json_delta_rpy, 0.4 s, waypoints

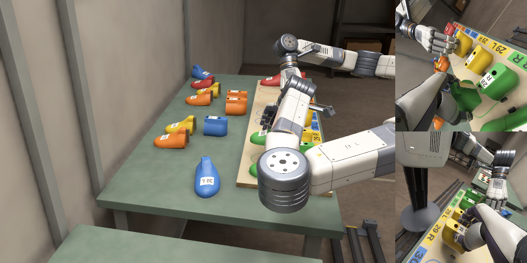R 497 -45 112, -22 -13 -97, -55 84 2, 21, tips 17 31 124, 22 67 125, 5 66 125, -12 64 121, -27 63 109. L 485 154 82, 30 17 -94, -50 87 0, 65, tips 15 -8 125, 21 -88 125, 4 -87 125, -13 -80 122, -27 -82 109. Base. Camera 2 1006 585, 61 -65 -45, -74 -68 -2

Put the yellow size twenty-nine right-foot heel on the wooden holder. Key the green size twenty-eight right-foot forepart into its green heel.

{"right": {"position": {"x": -0.9, "y": 0.9, "z": -4.7}, "rotation": {"roll": -0.2, "pitch": 0.2, "yaw": -0.1}, "grip": 0.06, "thumb": {"thumb_x": 0.0, "thumb_y": 36.0, "thumb_z": -17.0}, "index": {"index_x": -1.4, "index_y": -22.3, "index_z": -8.0}, "middle": {"middle_x": 0.2, "middle_y": -11.9, "middle_z": -4.5}, "ring": {"ring_x": 0.4, "ring_y": -5.2, "ring_z": -1.8}, "little": {"little_x": 0.0, "little_y": -0.2, "little_z": 0.0}}, "left": {"position": {"x": -0.6, "y": 0.5, "z": -0.6}, "rotation": {"roll": -0.1, "pitch": 0.1, "yaw": -0.1}, "grip": 0.52, "thumb": {"thumb_x": 2.8, "thumb_y": -41.6, "thumb_z": -9.1}, "index": {"index_x": -1.1, "index_y": 26.3, "index_z": -3.0}, "middle": {"middle_x": 0.0, "middle_y": 15.6, "middle_z": -2.1}, "ring": {"ring_x": 0.0, "ring_y": -0.3, "ring_z": 0.0}, "little": {"little_x": 0.0, "little_y": -0.3, "little_z": -0.1}}, "base": {"forward": -0.1, "left": 0.1, "turn_left": 0.0}}
